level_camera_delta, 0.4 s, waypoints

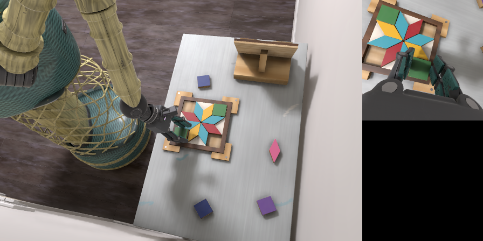R -170 1016 378, 52 85 -12, -22 0 -98, 48. Camera 1077, -15 91 38, 99 17 0

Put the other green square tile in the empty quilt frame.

R503509502500500500490
